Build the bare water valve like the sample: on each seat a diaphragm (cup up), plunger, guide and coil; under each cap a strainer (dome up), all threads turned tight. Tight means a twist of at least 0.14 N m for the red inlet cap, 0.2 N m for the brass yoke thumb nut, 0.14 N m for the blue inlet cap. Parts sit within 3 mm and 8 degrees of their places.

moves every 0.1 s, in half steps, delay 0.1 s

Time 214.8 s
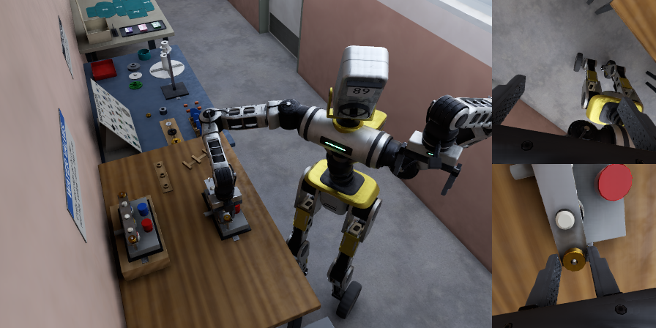C545 R473786465500600500584500555033e460727536 L603682409500600500420500561110e659657443

R500500500500398500500
R500500500500396500500
R500500500500396500500
R500500500500398500500e498490498
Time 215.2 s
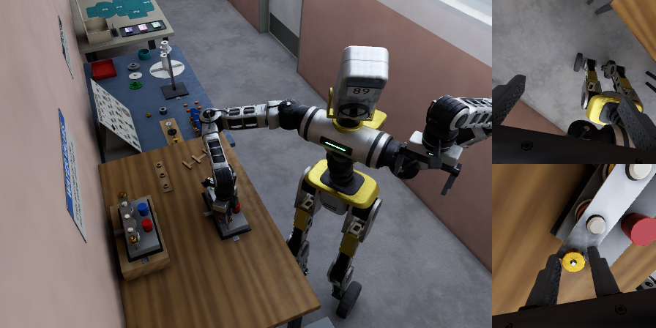C545 R473786465500600500520500598033e460727536 L603682409500600500420500561110e659657443

R500500500500398500500
R500498500500398500500
R500500500500398500500
R500500500500398500500
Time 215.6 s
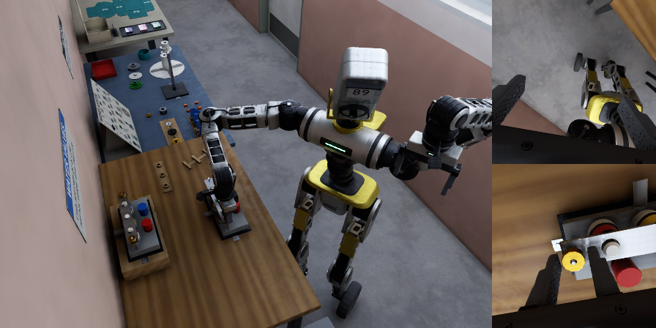C545 R473786465500600500445500583033e460726536 L603682409500600500420500561110e659658443

R500500500500396502500
R500500500500396502500
R500500500500400500500e500494498
R500500500502434500500
